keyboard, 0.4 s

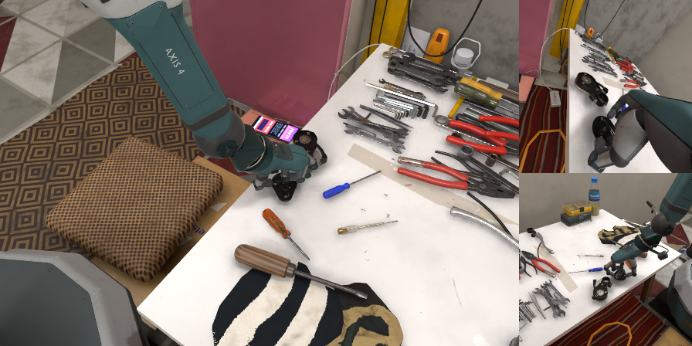R 46 675 544, 0 99 11, 97 -2 26, 27, tips 17 18 107, 16 76 107, 7 45 65. Camera 1086, 0 76 64, 100 0 0

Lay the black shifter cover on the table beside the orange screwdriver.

> f12 x15
